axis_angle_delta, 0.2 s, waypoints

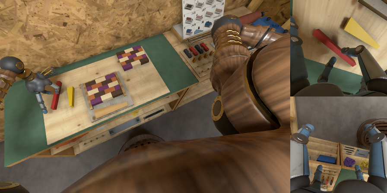R 70 -747 229, 0 0 -100, 46 89 0, 195, tips 0 -110 179, 109 0 179, 0 109 179, -109 0 179. L 679 415 72, -1 -1 -100, -29 -96 2, 30, tips 0 25 179, 146 0 158, 0 -25 179, -146 0 158. Base. Camera 93 -23 836, 39 -16 -91, -37 -93 0

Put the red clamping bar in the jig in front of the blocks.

right position: 0.0 0.0 0.0; index: 0.0 0.0 0.0; ring: 0.0 0.0 0.0
left position: 0.1 0.1 -0.8; rotation: 0.80 -0.57 0.21 0.7; gripper: 3.0; thumb: 0.0 0.0 0.0; index: 0.0 0.0 0.0; middle: 0.0 0.0 0.0; ring: -0.1 0.0 0.1
base: 0.0 0.0 0.0
